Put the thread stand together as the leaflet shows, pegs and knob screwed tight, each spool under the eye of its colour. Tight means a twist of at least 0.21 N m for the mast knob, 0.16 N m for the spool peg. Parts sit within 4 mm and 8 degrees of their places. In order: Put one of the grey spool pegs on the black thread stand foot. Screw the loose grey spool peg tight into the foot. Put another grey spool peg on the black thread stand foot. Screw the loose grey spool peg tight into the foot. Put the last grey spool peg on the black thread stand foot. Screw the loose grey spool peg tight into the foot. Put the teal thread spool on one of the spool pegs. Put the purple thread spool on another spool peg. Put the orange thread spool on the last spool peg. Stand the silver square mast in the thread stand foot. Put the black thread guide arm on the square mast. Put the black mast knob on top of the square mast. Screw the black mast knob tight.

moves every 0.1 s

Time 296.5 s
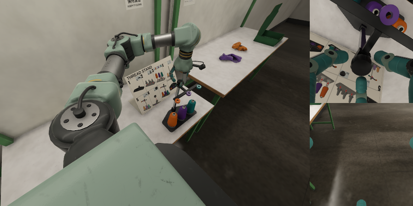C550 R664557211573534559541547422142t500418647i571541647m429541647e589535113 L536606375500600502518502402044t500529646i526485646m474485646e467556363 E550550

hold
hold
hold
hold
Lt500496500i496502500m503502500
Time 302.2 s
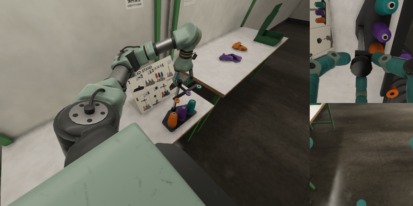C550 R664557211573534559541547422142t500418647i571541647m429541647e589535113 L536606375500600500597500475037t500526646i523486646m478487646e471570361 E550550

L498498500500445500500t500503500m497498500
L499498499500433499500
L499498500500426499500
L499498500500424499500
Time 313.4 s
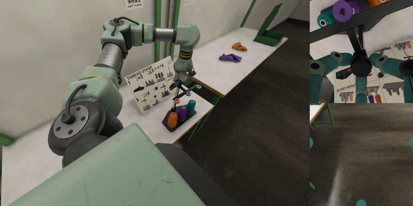C550 R664558211573534559541547422142t500418647i571541647m429541647e589535113 L536607375500600500434500425026t500521646i518489646m482490646e467543362 E550550

Lt500480490i475515485m523514486
L499498499500503499500
L499498499500521499500
L499499499500542500500m523513486
L499500499500559500500i477515485
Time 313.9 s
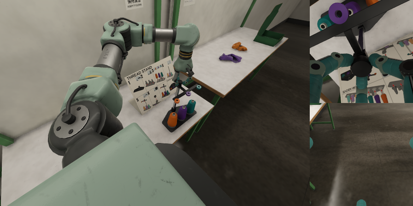C550 R664558211573534559541547422142t500418647i571541647m429541647e589535113 L536607375500600500423500436025t500521646i517489646m482490646e467544362 E550550

L499500499500567500500
L499500500500570500500
L498501500500572500500
L498501500500572500500
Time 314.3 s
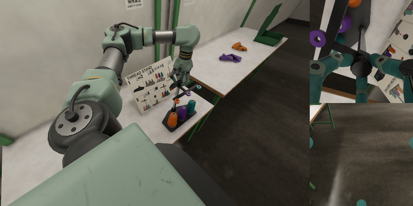C550 R664558211573534559541547422142t500418647i571541647m429541647e589535113 L536607375500600500400500503025t500521646i517489646m482490646e467548363 E550550

L498501499500572500500
L499500499500572500500
L499500499500572500500i478516486m524512486
L499500500500572500500
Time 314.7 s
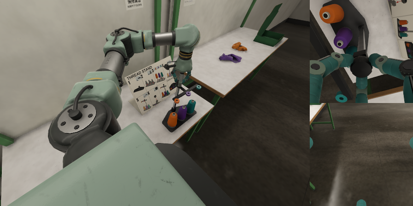C550 R664558211573534559541547422142t500418647i571541647m429541647e589535113 L536607375500600500430500572025t500521646i517489646m482490646e467553363 E550550

L499500500500572500500
L499500500500572500500
L499500499500573500500
L499500499500573500500
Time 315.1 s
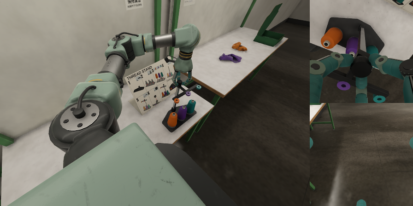C550 R664558211573534559541547422142t500418647i571541647m429541647e589535113 L536607375500600500499500600025t500521646i517489646m483490646e468557363 E550550

L499500499500573500500
L499500499500572500500i479517486
L499500499500572500500
L499500499500572500500
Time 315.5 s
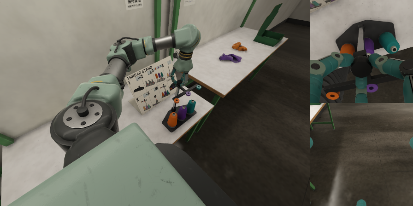C550 R664558211573534559541547422142t500418647i571541647m429541647e589535113 L536607375500600500569500572025t500521646i518489646m483490646e468561362 E550550

L499500500500572500500e507520498
L499500500500572500500
L499500500500569500500
L499500499500551500500
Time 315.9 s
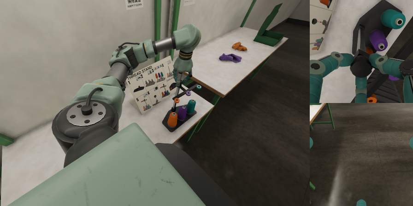C550 R664557211573534559541547422142t500418647i571541647m429541647e589535113 L536607375500600501600500505025t500521646i518489646m483490646e470567362 E550550

L498500499500530500500
hold
hold
Li478517486m522512487
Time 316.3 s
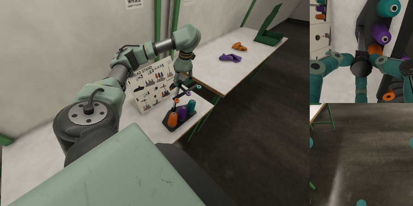C550 R664557211573534559541547422142t500418647i571541647m429541647e589535113 L536607375500600501598500479025t500521646i518489646m483490646e470568362 E550550

L499500500
Lt500485493i483513490m517509491
L499499500t500495498i494505497m506503497
L499498500500498500500t500501500i501500500m499500500
L499498500500496500500t500502500i501499500m498499500
L499498500500492500500t500503500i502499500m498499500
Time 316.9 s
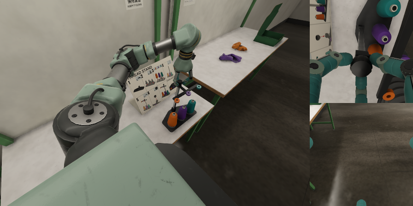C550 R664557211573534559541547422142t500418647i571541647m429541647e589535113 L536607375500600501598500479029t500523647i520488647m481489646e470568362 E550550

L499498500500482500500t500504500i503498500m497498500
L499498499500470500500t500505500i505497500m495497500
L498498499500455500500i504498500
L498498499500442499500m496498500
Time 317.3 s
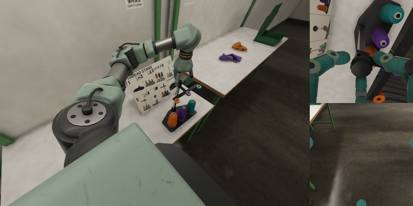C550 R664557211573534559541547422142t500418647i571541647m429541647e589535113 L536607375500600500600500505039t500528647i524486647m477486646e469566362 E550550

L499498500500433499500
L499498500500429499500
L499499500500428500500
L499499500500428500500
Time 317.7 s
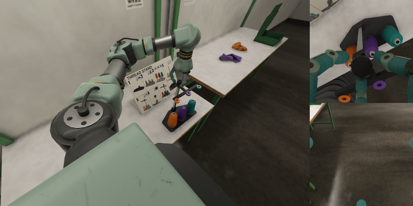C550 R664557211573534559541547422142t500418647i571541647m429541647e589535113 L536607375500600500572500570042t500529647i525485647m475485646e468561362 E550550

L499499499500428500500
L499499499500427499500
L499498499500427499500
L499498500500427499500
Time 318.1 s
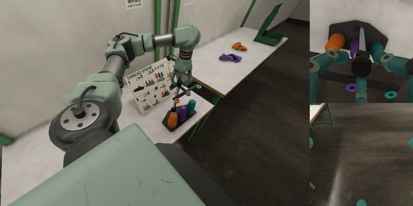C550 R664557211573534559541547422142t500418647i571541647m429541647e589535113 L536607375500600500503500600042t500529647i525485647m475485646e467556363 E550550

L499498500500427500500
L499499500500427500500
L499499500500427500500
L499499499500427500500
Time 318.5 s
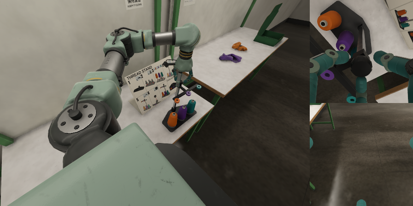C550 R664557211573534559541547422142t500418647i571541647m429541647e589535113 L536607375500600500432499573042t500529647i525485647m475485646e467552363 E550550

L499499499500427499500
L498499499500427499500
L498499500500428499500
L498498500500428500500
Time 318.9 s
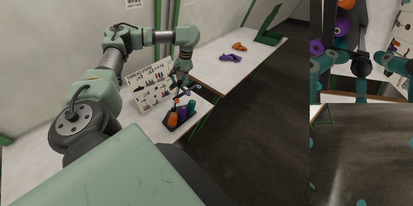C550 R664557211573534559541547422142t500418647i571541647m429541647e589535113 L536607375500600501400500505042t500529647i525485647m475485646e467548362 E550550

L499498500500428500500
L499499499500431500500
L499499499500448500500
hold
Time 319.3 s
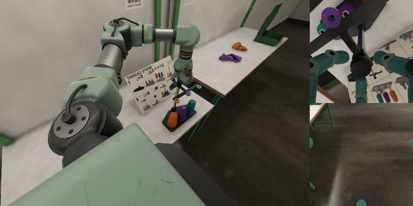C550 R664557211573534559541547422142t500418647i571541647m429541647e589535113 L536607375500600501422500437042t500529647i525485647m475485646e467544362 E550550

hold
hold
hold
hold
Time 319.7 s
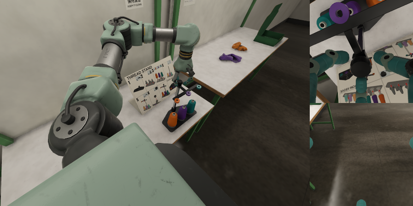C550 R664557211573534559541547422142t500418647i571541647m429541647e589535113 L536607375500600500430500429042t500529647i525485647m475485646e467543362 E550550

Lt500496500i497502500m503502500
Lt500495500i496503500
Lt500495500m503502500
Lt500495500i496502500m503502500
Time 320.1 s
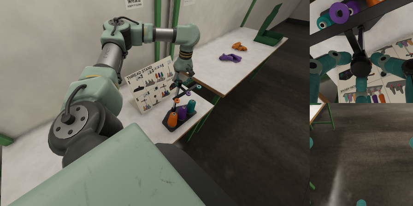C550 R664557211573534559541547422142t500418647i571541647m429541647e589535113 L536607375500600500429500429033t500524647i521488647m478487646e467543362 E550550

Lt500495500i496502500m503502500
Lt500495500i496502500m503502500
Lt500501500i500501500m504502500
L499499500t500494497i491505496m508505497
Lt500486493i482511490m516510491
Lt500485493i481510490m516509491
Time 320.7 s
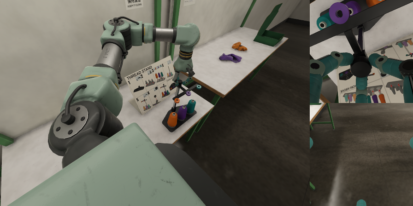C550 R664557211573534559541547422142t500418647i571541647m429541647e589535113 L536607375499600500429500429026t500520646i519490646m481489646e467543362 E550550

L499498500500503499500i483509491
L499499499500523499500t500487494
L499499499500545500500
L499500499500564500500i484510491
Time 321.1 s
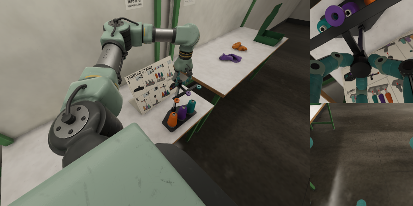C550 R664557211573534559541547422142t500418647i571541647m429541647e589535113 L536607375500600500418500442026t500520646i518489646m480490646e467544362 E550550

L499500499500573500500
L499501500500577500500
L499501500500578500500t500485494i482512490m519509491
L499501500500578500500t500483492i480513488m521510489
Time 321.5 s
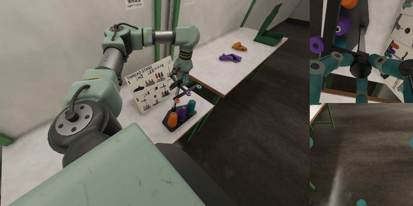C550 R664557211573534559541547422142t500418647i571541647m429541647e589535113 L536607375500600500402500517025t500520646i518489646m481490646e467549363 E550550

L499501499500578500500t500482491i477514486m523511487
L499500499500578500500
L498500499500578500500
L499500499500579500500
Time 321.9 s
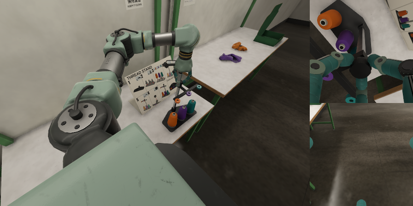C550 R664557211573534559541547422142t500418647i571541647m429541647e589535113 L536607375500600500446500584025t500519646i518490646m481490645e467553363 E550550

L499500499500579500500
L499500499500579500500
L499500499501578500500
L499500500501578500500
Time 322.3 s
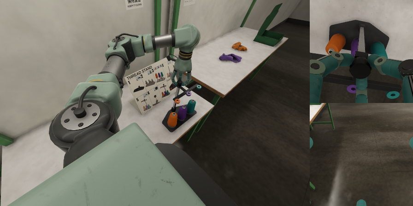C550 R664557211573534559541547422142t500418647i571541647m429541647e589535113 L536607375500600500526500597025t500519645i518490646m481490645e467558363 E550550

L499500500501578500500
L499500500500578500500
L498500500500578500500
L498500500500578500500e508520498
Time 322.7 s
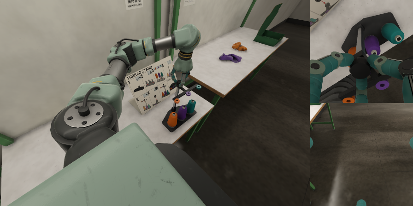C550 R664557211573534559541547422142t500418647i571541647m429541647e589535113 L536608375500600500589500546025t500519646i518490646m481490645e468563362 E550550

L498500500500575500500
L499500499500556500500
hold
hold
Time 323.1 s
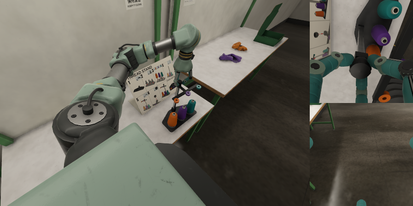C550 R664557211573534559541547422142t500418647i571541647m429541647e589535113 L536607375500600500598500482025t500519646i518490646m481490645e470568362 E550550

hold
L499500500500501500500
hold
hold
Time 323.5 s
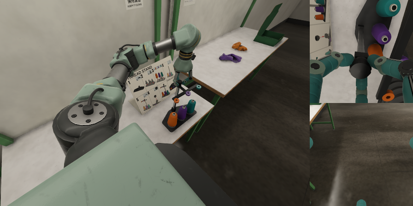C550 R664557211573534559541547422142t500418647i571541647m429541647e589535113 L536607375500600500597500478025t500519646i518490646m481490645e470568362 E550550

L498499500500499500500t500487494i482511490m518508491
L498498500500498500500t500496498i494504497m506503497
L498497500500496500500t500501500i501500500m499500500
L499497499500492500500t500502500i501499500m498499500
L499497499500482500500t500503500i502498500m498499500
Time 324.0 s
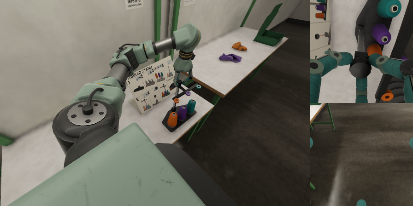C550 R664557211573534559541547422142t500418647i571541647m429541647e589535113 L536607375500600500598500482030t500521646i520489646m479488646e470567362 E550550

L499498499500470500500t500504500i503498500m497498500
L499498500500455500500t500506500i504497500m496497500
L499498500500442500500m497498500
L499498500500434499500t500504500
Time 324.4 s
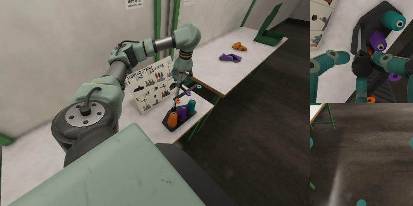C550 R664557211573534559541547422142t500418647i571541647m429541647e589535113 L536607375500600500596500529040t500527646i524486646m475486646e469564362 E550550

L499499499500429499500t500502501m499500501
L498499500501428500500i501500500
L498499500500427500500
L499499500500427500500
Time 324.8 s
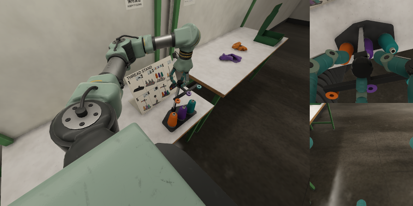C550 R664557211573534559541547422142t500418647i571541647m429541647e589535113 L536607375500600500549500587042t500529647i525486646m474486647e468559363 E550550

L499499499500427500500
L499499499500427500500
L499498499500428500500
L499498500500428500500
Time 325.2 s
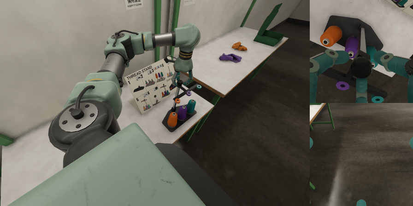C550 R664557211573534559541547422142t500418647i571541647m429541647e589535113 L536607375500600500474500597042t500529647i525486646m474486647e467554363 E550550

L499498500500428500500
L499499500500427500500
L499499500500427500500
L499499500500427500500
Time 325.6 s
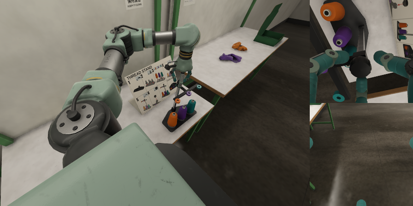C550 R664557211573534559541547422142t500418647i571541647m429541647e589535113 L536607375500600500414500551042t500529647i525486646m474486647e467550363 E550550

L499499500500427500500
L498499499500427499500
L498499499500427499500
L498498499500427500500
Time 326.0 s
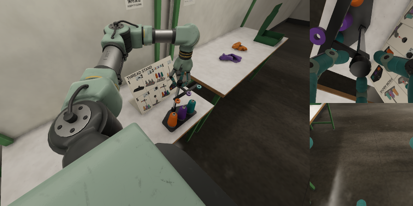C550 R664557211573534559541547422142t500418647i571541647m429541647e589535113 L536607375500600500403500477042t500529647i525486646m474486647e467546362 E550550

L499498500500431500500
L499499500500449500500
L499499500500470500500
L499499499
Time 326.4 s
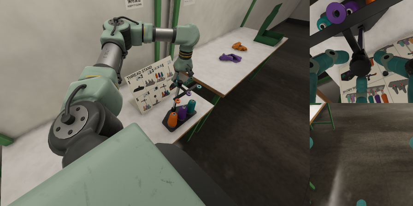C550 R664557211573534559541547422142t500418647i571541647m429541647e589535113 L536607375500600500428500431042t500529647i525486646m474486647e467543362 E550550

hold
hold
hold
Lt500495500i497502500m504502500
Lt500494500i496502500m505502500
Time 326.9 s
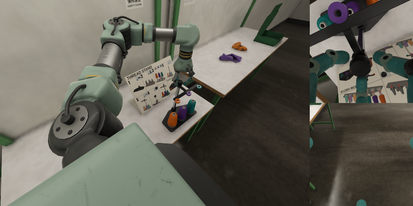C550 R664557211573534559541547422142t500418647i571541647m429541647e589535113 L536607375500600500429500429038t500526647i524486646m476487647e467543362 E550550

Lt500494500i496502500m505502500
Lt500494500i496502500m505503500
Lt500494500i496502500m505503500
Lt500499500i500501500m505503500
Lt500495498i495504498m506503498
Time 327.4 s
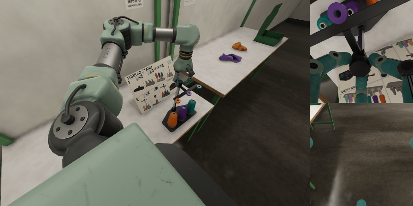C550 R664557211573534559541547422142t500418647i571541647m429541647e589535113 L536607375500600500429500429029t500521647i521488647m481489648e467543362 E550550

Lt500488494i485509493m514508492
Lt500485493i481510491m517510490
hold
L499498500500504500500i483510491
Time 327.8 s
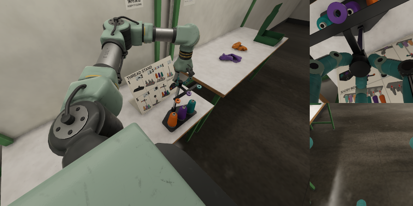C550 R664557211573534559541547422142t500418647i571541647m429541647e589535113 L536607375500600500429500429026t500520646i520488646m483490646e467543362 E550550

L499498500501523500500
L499499500501545500500
L499500499500564500500
L499500499500573500500
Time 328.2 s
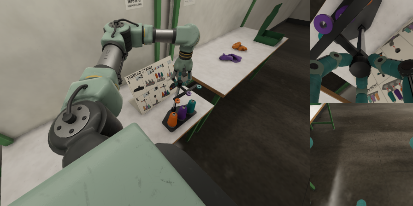C550 R664557211573534559541547422142t500418647i571541647m429541647e589535113 L536607375500600500405500467025t500520646i519488646m482491647e467545362 E550550

L499500499500576500500
L499501500500577500500t500485493i482513490m519509489
L499501500500578500500t500483491i480514488m522510487
L498500500500578500500t500481490i478516486m524511485
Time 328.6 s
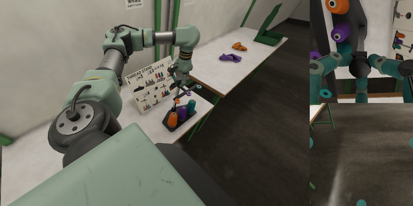C550 R664557211573534559541547422142t500418647i571541647m429541647e589535113 L536608375500600500412500547025t500519646i519488646m483490646e467550363 E550550

L498500499500578500500m523511486
L499500499500578500500t500482491
L499500499500578500500
L499500499500578500500
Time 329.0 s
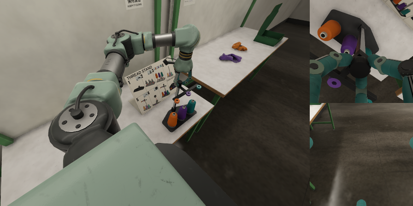C550 R664557211573534559541547422142t500418647i571541647m429541647e589535113 L536608375500600500474500597024t500519646i519488646m483490646e467554363 E550550

L499499499500578500500
L499499499500578500500
L499499500500578500500
L499500500500578500500
